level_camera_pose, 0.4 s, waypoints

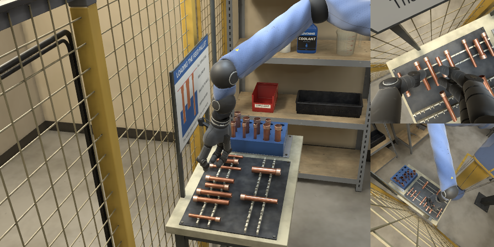R 36 828 1288, -18 97 16, 72 2 69, 27, tips 0 -26 176, 15 24 178, -15 24 178. Base. Camera 976, -3 46 89, 100 7 0
R509707572482597516572502569027t500500500i500500500m500500500 B500500500

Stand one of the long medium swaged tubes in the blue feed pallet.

R499716560497596526530476592027i500499500
